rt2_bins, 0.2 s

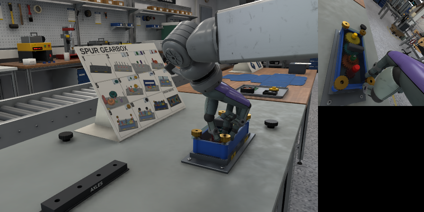R 649 -87 922, 0 0 -100, -23 -97 0, 14, tips 16 31 121, 23 57 122, 7 63 123, -8 29 64, -17 31 56. Base. Camera 297 368 1137, 77 -59 -25, -62 -79 -2

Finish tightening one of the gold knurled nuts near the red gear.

0 126 129 128 128 128 138 255 129 117 133 129 131 129 129 136 131 128 128 128 128 128 128 128 128 128
